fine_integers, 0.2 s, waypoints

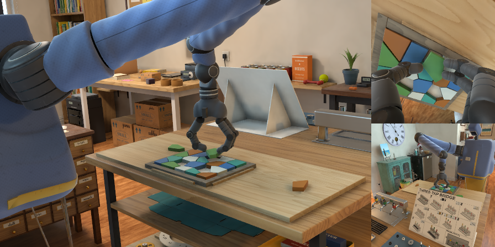R 634 -152 897, 1 -2 -100, 49 -87 2, 41, tips 0 -33 159, 15 31 161, -15 31 161. Camera -272 -1322 1341, 55 80 -23, 81 -58 -6
63369,-15185,89732,30210,7875,2,4148,0,-3311,15912,1517,3088,16056,-1517,3086,16060

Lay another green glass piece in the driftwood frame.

63465,-14918,89467,30098,8341,77,2647,0,-2465,15547,1517,2430,15797,-1517,2429,15802
